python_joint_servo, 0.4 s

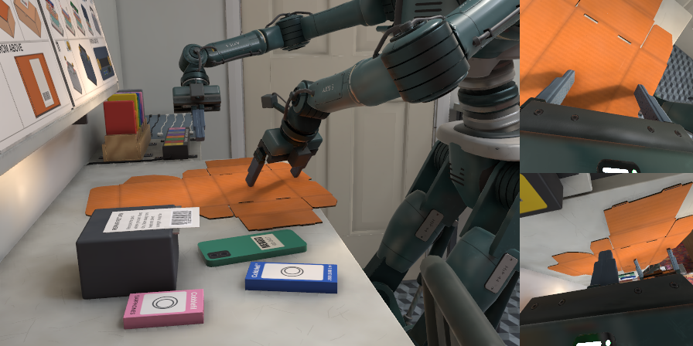R joints 70 48 -82 71 -63 67 -77, 538 -217 72, 0 61 -79, -100 0 0, 0. L joints 67 34 -100 110 50 -40 22, 406 -17 19, 24 -57 -79, -92 -39 0, 100. Torso joints 393. Base. Camera 612 1005 302, -17 -95 -26, -98 18 -3
right.servo_j([1.223, 0.832, -1.428, 1.246, -1.106, 1.172, -1.346])
right.gripper.move(0.000)
left.servo_j([1.171, 0.588, -1.739, 1.928, 0.876, -0.705, 0.378])
left.gripper.move(0.100)
torso.move(0.393)
base.move(0.000, 0.000, 0.000)

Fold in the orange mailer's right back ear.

right.servo_j([1.224, 0.831, -1.427, 1.243, -1.105, 1.174, -1.348])
left.servo_j([1.176, 0.573, -1.760, 1.913, 0.923, -0.688, 0.330])
